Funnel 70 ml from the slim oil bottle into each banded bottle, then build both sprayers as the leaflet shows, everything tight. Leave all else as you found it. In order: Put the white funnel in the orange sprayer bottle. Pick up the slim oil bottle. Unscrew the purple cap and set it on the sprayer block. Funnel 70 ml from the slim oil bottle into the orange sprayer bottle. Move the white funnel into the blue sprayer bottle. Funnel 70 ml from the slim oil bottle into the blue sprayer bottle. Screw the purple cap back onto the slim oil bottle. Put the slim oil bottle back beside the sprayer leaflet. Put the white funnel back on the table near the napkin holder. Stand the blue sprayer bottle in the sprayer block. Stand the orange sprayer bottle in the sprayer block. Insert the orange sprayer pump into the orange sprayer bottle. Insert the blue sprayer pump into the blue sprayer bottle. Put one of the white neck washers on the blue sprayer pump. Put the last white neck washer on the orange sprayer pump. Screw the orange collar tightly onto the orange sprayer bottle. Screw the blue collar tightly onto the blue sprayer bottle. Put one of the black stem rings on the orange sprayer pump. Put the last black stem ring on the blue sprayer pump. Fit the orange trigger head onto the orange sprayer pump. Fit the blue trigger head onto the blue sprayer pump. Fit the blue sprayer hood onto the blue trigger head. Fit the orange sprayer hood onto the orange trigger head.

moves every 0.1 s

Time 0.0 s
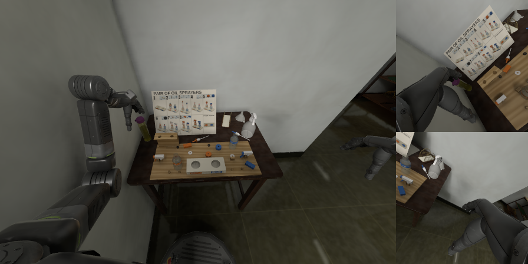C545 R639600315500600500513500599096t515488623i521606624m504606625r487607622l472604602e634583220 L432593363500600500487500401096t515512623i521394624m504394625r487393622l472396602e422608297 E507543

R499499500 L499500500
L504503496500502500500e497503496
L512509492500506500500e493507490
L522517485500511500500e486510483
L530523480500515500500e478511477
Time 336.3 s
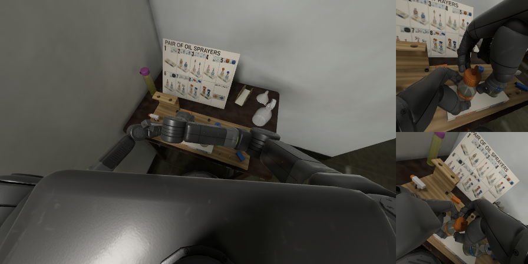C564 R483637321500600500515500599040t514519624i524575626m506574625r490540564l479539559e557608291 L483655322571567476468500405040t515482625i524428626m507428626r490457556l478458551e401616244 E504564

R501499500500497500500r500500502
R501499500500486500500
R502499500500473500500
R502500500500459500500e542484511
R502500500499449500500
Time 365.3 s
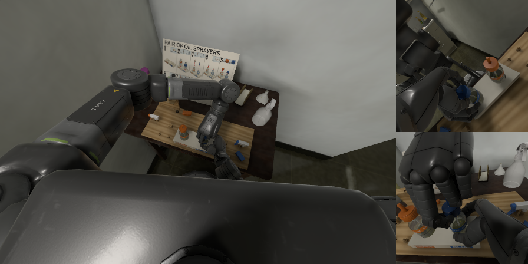C564 R511655312438567541555500584039t514518625i523573626m507572625r489543556l478542551e570624206 L509637313499600499555501584032t516477624i524430625m506429625r490457556l478459551e454574320 E504564

R500500501500500500500 Lt499502500i500498500m500498500
Lt499504500i500496500m500496500
Lt500503500m500498500
Lr500502502l500501502
Lt500501500m500499500r500502506l500501503
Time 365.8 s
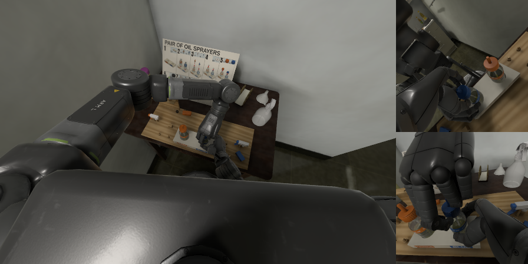C564 R511655312438567540555500584039t514518625i523573626m507572625r489543556l478542551e570624206 L509638313499600499555501584039t515480624i524426625m506426625r490459557l478459552e454574320 E504564

Lr500500505l501503504
L499500500500490500500r500500503l501501505
L499500500500477500500r500500502
L499500501500460500500r500500502l500500503e470507499
L499499501500448500500i500499500r500500502
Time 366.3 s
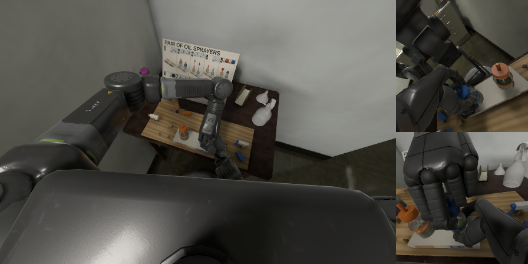C564 R511655312438567541555500584039t514518625i524573626m507572625r489543556l478542551e570624206 L509638313499600500521501598040t515481624i524426625m506425625r490459563l478461558e448576319 E504564

L499499500499441499500r500500502l500500502
L499499500499439499500r500500502e443510489
L499499500500438499500
L499499500500438500500r500501501
L499500499500441500500r500501501e450502482
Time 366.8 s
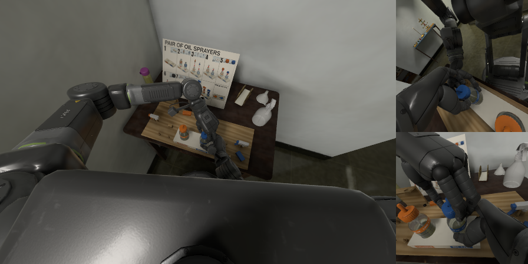C564 R511655312438567540555500584039t514518625i524573626m507572626r489543556l478542551e570624206 L509638313499600499427500568041t515481624i524425625m506425625r490459565l478461560e423580314 E504564

L500499500500444499500
Rt504543484 L501499499500446499500e465515476
L501499498500447499500e475538465
L502499499500446499500e487556456
L501499501501444499500e499556456
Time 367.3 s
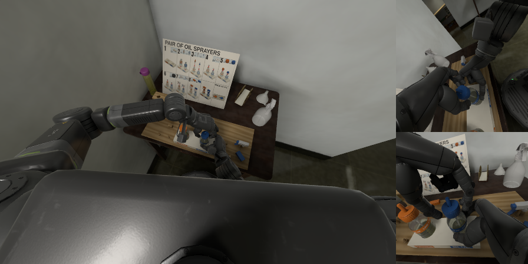C564 R511655312438567540555500584039t514518625i524573626m507572626r489543556l478542551e570624206 L509638312501600498401501484041t515481624i524425625m506425625r490460566l478461560e408592301 E504564

L500500501501441500500t500498500i500502500m500502500
L501499501501440501500t500493499i500503500m500503500l501500499
L502498501501441500500t500499500i500502500m500502500l501500500
L502498502501449500500t500492499i500503500m500503499r500500499l500500499
L501499501501461500500t500499500m500503500r500500501l500500501
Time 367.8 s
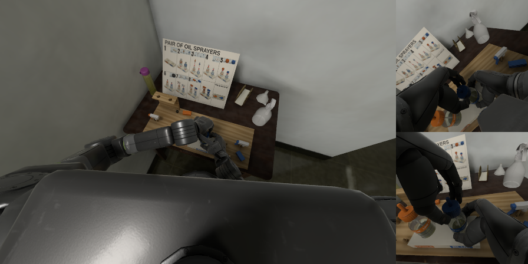C564 R511655312438567541555500584039t514518625i524573626m507572626r489543556l478542551e570624206 L509637313502600500453501411033t515476624i524428625m506428625r490460565l479461559e420613286 E504564

L500500501500478501500t500502500i500504500m500504500
R499500501 L500500501t501494499m500502500r500500501l501500500
Lt502478494i499509498m500508497r500500497l500500497
Lt504465487i498515495m500514494
Lt504465486i498517494m500516493r500500497l501500497
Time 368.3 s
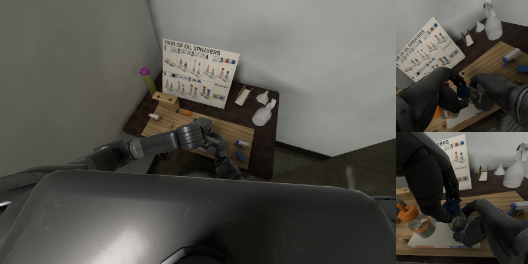C564 R511655312438567541555500584039t514518625i524573626m507572626r489543556l478542551e570624206 L509638312502600500465501406027t515474623i524431625m506431624r490460564l479461557e425616283 E504564

L501499501500503500500t504467488i498518495m500517494r500500497l501499498
L501499501500514500500t504469488i498517495m499516494r500500497l501499498
Rt505543484 L500500501500528500500t503472490i498515496m499514495r500500497l500500498
L499500502500544500500t503476493i498511497m500510497r500500497l500500498e462470519
L499500501500555500500t502481495i498508498m500507498l500500498
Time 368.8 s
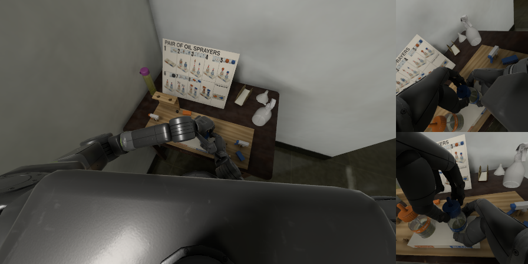C564 R511655312438567541555500583039t515518625i524573626m507572626r489543556l478542551e570624206 L509638313501600500429500429028t515474624i524432625m506432625r490460559l479460554e417611287 E504564

L499500501500559499500t501485496i499507498m500506498r500499497l500499498
L499501501499559499500t501489498i499505499m500504499l500499498
L499500501499557499500t501490498
L500500501499556499500t501487497i499507498m500506498r499499499l500499499e505465532
L500501501499555499500t501484496i499508498m500507498l500499499
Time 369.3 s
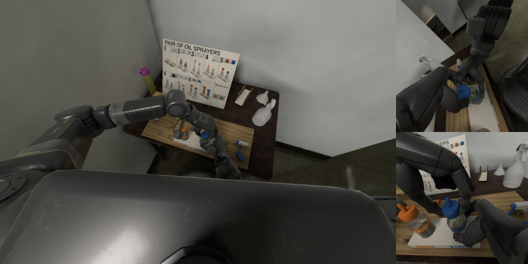C564 R511655312438567541555500583039t515518625i524572626m507572626r489543556l478542551e570624206 L509638313500600499402500518029t515475624i524431625m506431625r490459557l478459551e410591302 E504564

L500501501499557499500t501483496r500499499
L500500501499559499500t501482495i499509498m500508497r500498499
L500500500499561500500t501481495
L501500500500562500500t501482495
L501500500500562500500e556485520
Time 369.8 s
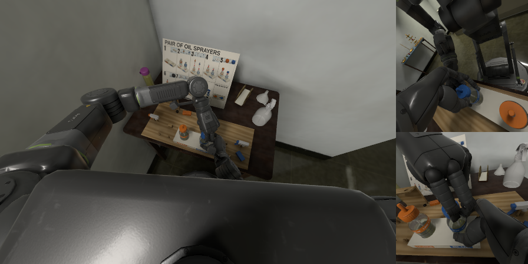C564 R511655312438567541555500583039t515518625i524572626m507572626r489543556l478542551e570624205 L509638313500600499462501593028t515475624i524431625m505431625r490457556l478458551e429585313 E504564

L500500500500562500500
L500500500500562500500e554482512
L500500500500555500500e547478510
L500500500500545501500t501483496i499508498m501507498e536478507
L499500501500529501500t500492498i499504499m500503499
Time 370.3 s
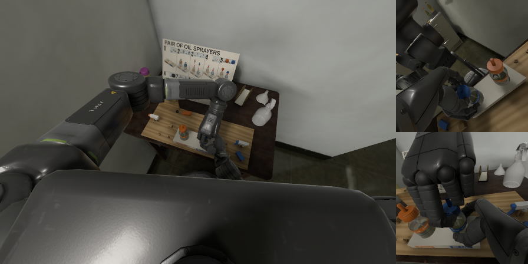C564 R510655312438567541555500584039t515518625i524572626m507572626r489543556l478542551e569624206 L509638313499600499549501587028t515475624i524431625m506431625r490457556l478458551e451576319 E504564

L499500500500514500500t500501500i499500500m499500500
L499500500500504500500i500499500m499499500
Lt500501500i500498500m500498500
Lt500501500i500498500m500497500
Lt500503500i500497500m500496500
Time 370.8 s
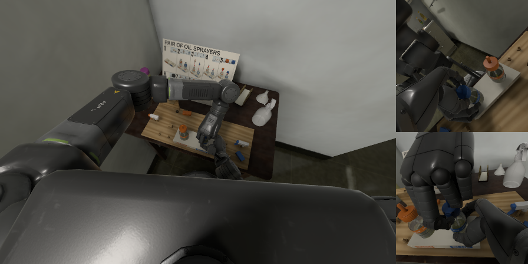C564 R511655312438567541555500584039t515518625i524572626m507572626r489543556l478542551e570624206 L509638313499600499555502584034t515478624i523429625m505429625r490457556l478458551e454575319 E504564

Lt500503500m500498500
hold
Lt500502500i500499500m501499500r500501504l501502502
Li500499500l500501503
Li500499500r500502507l501502506
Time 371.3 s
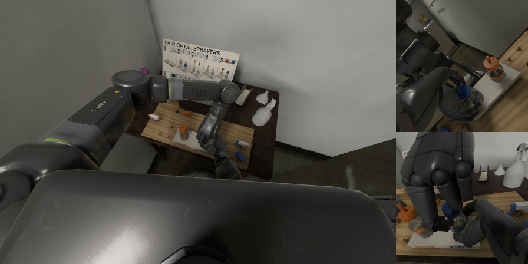C564 R511655312438567541555500584039t515518625i524572626m507572626r489543556l478542551e570624206 L509638313499600499555502584040t515481624i524426625m506426625r490458559l478459553e454575319 E504564

Li500499500l500500504
Lm500499500r500499503l500500502
Lr500500502l500500502
Lr500500502
L499499501500497500500
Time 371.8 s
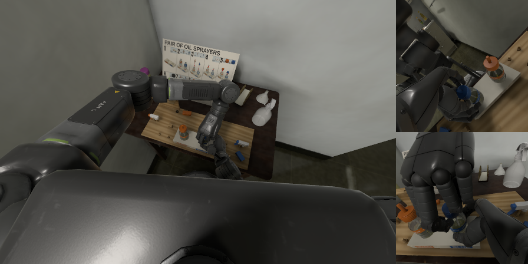C564 R511655312438567541555500584039t515518625i524572626m507572626r489543556l478542551e570624206 L509638313499600499555501584041t515481624i524426625m506425625r490459565l478460558e454575319 E504564

L499499501500486500500r500501501l500500501
L499500500500472500500r500501501e481504500
L499500500500457500500
L499500500500446500500l501501501
L498500500500440500500e447511492
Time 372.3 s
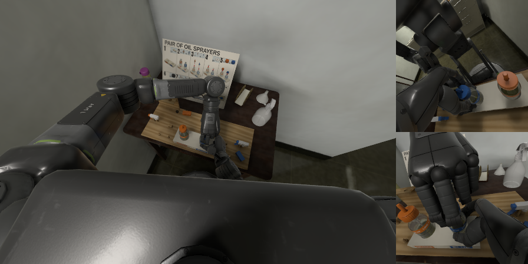C564 R511655312438567541555500584039t515518625i524572626m507572626r489543556l478542551e570624206 L509638313499600499495501600041t515481624i524426625m506425625r490460566l479461559e442578318 E504564

L498499500500438500500
L499499500500439499500
L500499500500439499500e445505482
L500499499500443499500
L500499499500446499500
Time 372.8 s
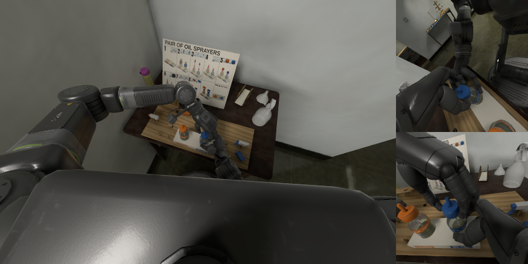C564 R511655312438567541555500584039t515518625i524572626m507572626r489543556l478542551e570624206 L509638313500600499413500549041t515481624i524426625m506425625r490460566l479461560e417581312 E504564

L500499499500448499500e468514477
L501499498500448499500e477535467
L501500499500446499500e490558454
L501500500500442500500e503562452
L500500501500438500500t500498500
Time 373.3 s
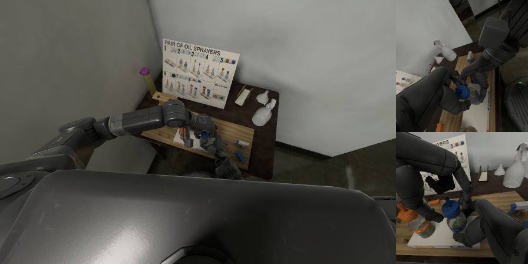C564 R511655312438567541555500584039t515518625i524572626m507572626r489543556l478542551e570624206 L509638312501600498408501461041t515481624i524426625m506425625r490460566l479461560e409599295 E504564

L501499502501437500500t501490498i500504499m500504499r500500499l500500499
L501499502501442501500t500498500i500501500m500501500r500499500l500499500
L501499501500452501500t501490498i499505499m500505499r500500498l500500499
L501499501500467501500t502483496i499508499m500508498r500500497l500500497
L500500501501483501500t503471491i499514497m500514496r500500497
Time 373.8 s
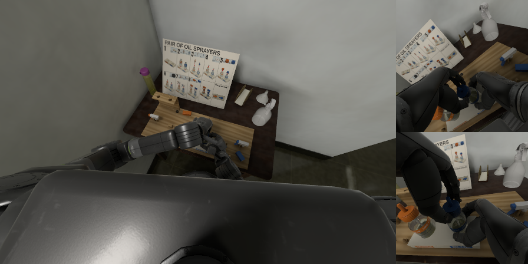C564 R511655312438567541555500584039t515518625i524573626m507572626r489543556l478542551e570624206 L509638313502600500463501407029t514474623i523430625m506430624r490460564l479461557e423616283 E504564

L500500501501494501500t504467487i498517496m500515495r500500497
Lr500500497l501499498
L500500501500505501500t505465486i498519495m499517494l501499498
L500500501500516501500t505468487i498518495m499516494r500500497l501499498
L500500501500530500500t504471489i498516495m500514495l500500498e472481514
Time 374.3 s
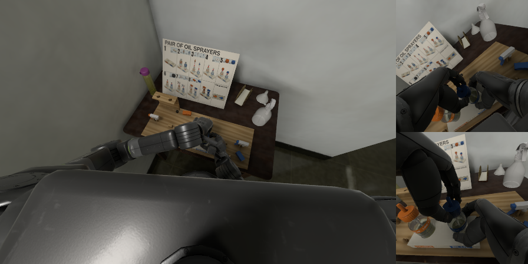C564 R511655312438567541555500584039t515518625i523573626m507572626r489543556l478542551e570624206 L509638313501600501453501412027t515473624i524431625m505432624r490460560l479460554e423616283 E504564

L500501501499543500500t503475492i498512497m500510497r500499497l500500498
L499501501499552500500t502481495i499510498m500508498l500500498
L499501501499555500500t502484495i499508498m500506498l500499498
L499501501499556499500t502486497i499507499m501505499r499499499
L500501501499556499500t501488498i499506499m501504499
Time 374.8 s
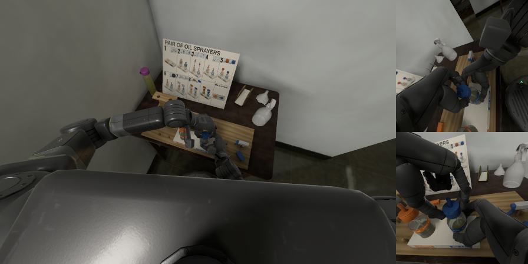C564 R511655312438567541555500584039t515518625i523572626m507572626r489543556l478542551e570624206 L509638313500600499402500479028t516474624i524430625m506431625r490459557l478459551e409599295 E504564

L500501501499556499500t502480494i499511497m500508497r499498500
L500501501499556499500t503467487i498517495m499514494r500499500l500500501
L500501501499555499500t504464484i498519494m499516493
L501501500499556499500t504463484i497520494m500517494r500499499l500499500
L501501500500556500500
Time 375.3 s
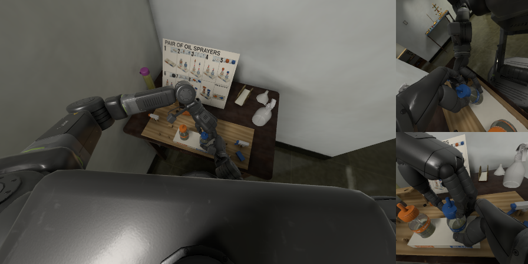C564 R511655312438567541555500583039t515518625i523572626m507572626r489543556l478542551e570624206 L509638313501600499425501566027t516473624i524431625m506432624r490457557l478458551e418589308 E504564

L501501500500556500500
L500501500500550500500t503464484m500517493
L500501500499539500500
L500501500500529501500
L500501500500524501500
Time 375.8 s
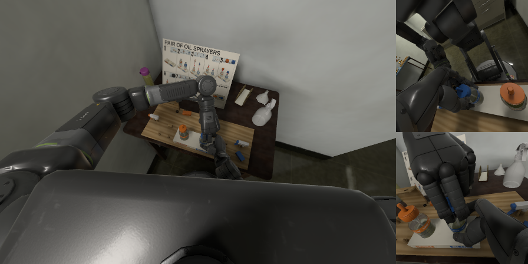C564 R511655312438567541555500583039t515518625i523572626m507572626r489543556l478542551e569624205 L509638313500600498484502599027t516473624i523431625m506432625r490457556l478458551e436585315 E504564

L499501500500522501500
L499501500500522500500
L500501500500522500500
L500501500501523500500e519487506
L499501500501523501500t500464484i498521493e518482508
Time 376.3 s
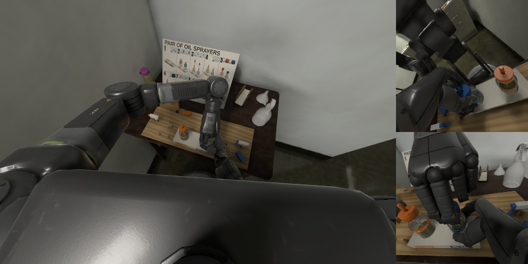C564 R511655312438567541555500583039t516517625i523572626m507571625r489543556l478542551e569624206 L509638313500600499522501598027t520473624i523430625m506432624r490457556l478458551e445583317 E504564

L499501500501523501500
L499501500500523500500t497464484e518483506
L499501500500523500500
L498501501500519500500t494463484m500515494
L498501500500511500500
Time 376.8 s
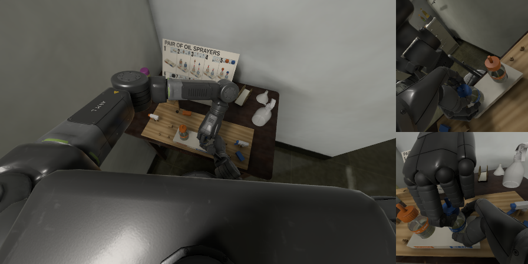C564 R511655312439567541556500583039t518517625i523572625m507570625r489543556l478542551e569624205 L509638313499600499553502585026t522473624i523430625m505434624r490457556l478458551e453575319 E504564

hold
Ri498478494m498480493 Lt491463484m501514495
hold
L499501501501502501500
Rt501545483m500481493 L499501501501509501500t490463483e507492502
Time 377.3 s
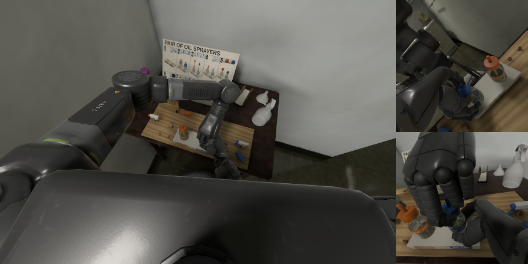C564 R511655312439567542556499583039t518517625i523572626m505570625r489543556l478542551e568624205 L509638313499600499555502584026t522473624i523430625m505434624r490457556l478458551e454575319 E504564

L499501501501517500500e512484504
L498501501500515500500t489463483
Rt499545483 L498501500500508500500
Lt488463483m501514494
hold
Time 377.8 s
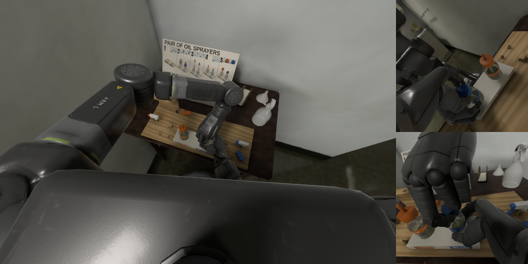C564 R511655312439567542556499583039t518516625i523572626m505570625r489543556l478542551e568624205 L509638313499600499566502575026t521473624i523430625m505434625r490457556l478458551e457571320 E504564

hold
Rt498526494i499488497m501490497 L499501501t495479493i500512497m501508497
Rt500503500i500499500m500499500 Lt499498500i500501500m500501500
Rt500499500i500501500m500501500 Lt500501500i500499500m500499500
Rt500499500i500502500m499502500 Lt499501500i500499500m500498500
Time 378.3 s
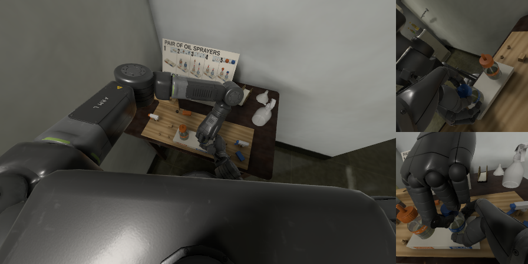C564 R511655312439567541556500583043t518514625i523573626m505571625r489543556l478542551e568624205 L509638313499600499567502574029t523475624i523429625m505433625r490457556l478458551e457571320 E504564

Rt500499499i500502500m500502500 Lt498501500i500498500m500497500
Rt500498499i500502500m500502500 Lt498502500i500498500m500497500
Rt499495499i500507500m500508500r500498502l500499501 Lt496509500i500492500m501491501r500501502l500501501
Rt498493500i500512500m501514500r500499504l501498505 Lt494509500i500494500m501490501r500502506l501502505
Rt498495500i500509500m501512500r501497505l501498504 Lt495505500i501497500m501494500r500501503l500501503
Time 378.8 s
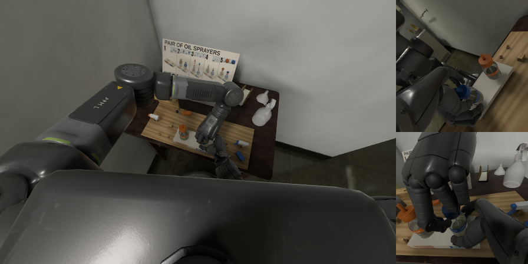C564 R511655312438567541555500584060t517508624i523583626m506583625r490541559l478540554e569624206 L509638313499600499567502574046t518484624i523422625m505423625r490458560l478460554e457571320 E504564

Rt498498500m501506500r500499506l501498504 Li501502500m501499500r500503504l501502505
Rl501499504 Lt498499500r500502504l501501504
Rt499501500r500501503
R502496498r500500502l500500503 L499495500
R508487494r500500502 L499484500r500500502l500500501e498489503
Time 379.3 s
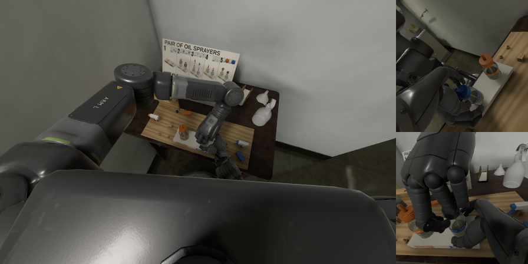C564 R511654312438567541555500584063t515508624i523585626m506586625r490540565l479539559e570624205 L509637313499600499567501574044t515483624i524424626m506423625r490460564l479461559e457571320 E504564

R513479491l500500501 L499475500r500499502e498481505
R515475490 L500471501e499474506
R513480492 L499476500e499477505
R507489495 L499486500e500485503
L499495500
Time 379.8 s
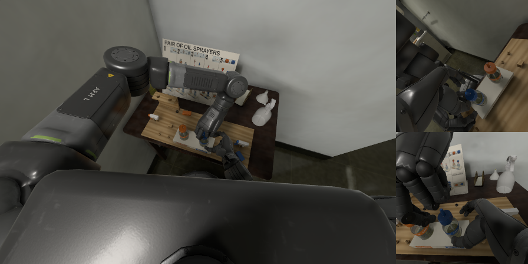C564 R517646308438567541555500584063t515508624i523585626m506586625r490540566l478539559e576621202 L509627313499600499567501574044t515483624i524424626m506423625r490460566l479461559e456561323 E504564

hold
R499499501
hold
Rt500498500i500503500m500496499
Rt499493501i497509501m499483492
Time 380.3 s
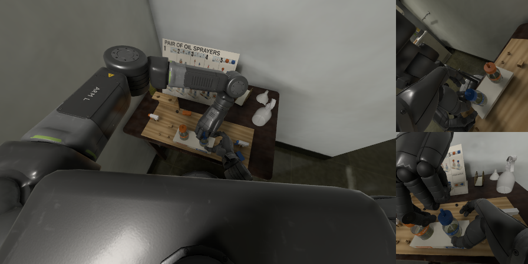C564 R517646308438567541555500584063t515507624i523587626m506583624r490540566l478539559e576621202 L509627313499600499567501574044t515483624i524424626m506423625r490460566l479461559e456561322 E504564

Rt500486500i494515499m499463472
Rt500483499i494516498m500464457
Rt501487498i495511498m501478464
Rt500493498
Rm500498493
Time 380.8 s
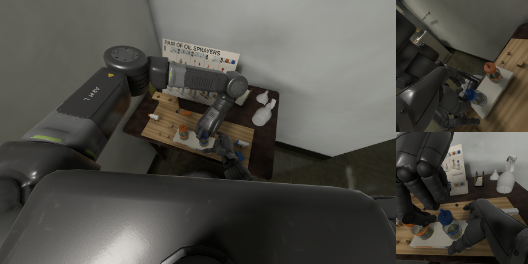C564 R517646308438567541555500584070t515488623i516604624m506544579r490540566l478539559e576621202 L509627313499600499567501574044t515483624i524424626m506423625r490460566l479461559e456561322 E504564

Rm500500495
hold
hold
hold
R501500506502492494500 L494492508502496495500t500499500i500502500m500501500
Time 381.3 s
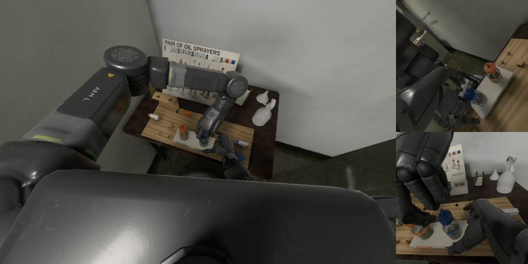C564 R517646308438567540555500584071t515488623i516604624m506544575r490540566l478539559e576621202 L509627313499600499567501574044t515483624i524424626m506423625r490460566l479461559e456561322 E504564

R502501512504482488500 L487485518504492490500t500495500i500505500m500505500
R504501517506475483500 L477479529506487486500i500505500
R504501519507473482500e556490557 L469481534507483486500t500496500i500504500m500505500
R503501519507472481500 L462489535507480493500t500497499m500502499
R501502519507472480500 L458500533506480501500t501486497i499507498m500506498r500500497l500500498
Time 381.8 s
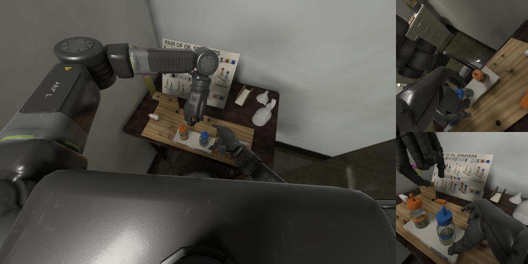C564 R519647315446581523512480597071t515488623i516604624m506544575r490540566l478539559e599618225 L496620328514598512544482588032t516477624i524430625m506430625r490460566l479461559e434556323 E504564

R499502520507471480500 L458508531506479507500t500498500i500502500m500501500r500500499l501500500e472496495
R495502523507471481500 L457511530506479509500t500492499i499505499m500505499r500500498l500500499e479496496
R490503526507471481500 L457512530505480510500t499506502i500496501m500497501r500500501l500500501
R483505528507472481500 L455512528503483509500t499505501r500500501l500500501
R475507532507472481500 L453515524500489506500m500497501
